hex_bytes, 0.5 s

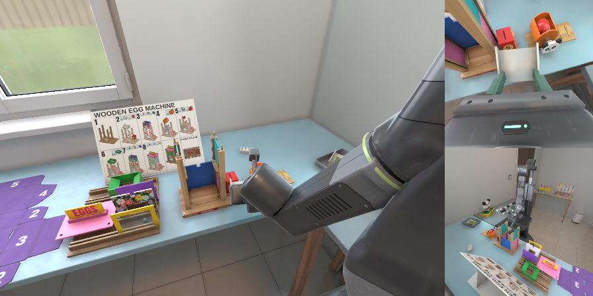R 57 441 419, -5 76 64, 100 0 9, 59. Base. Camera 1303, -2 54 84, 100 3 0

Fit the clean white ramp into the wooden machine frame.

6C23398F0953813666709800800800
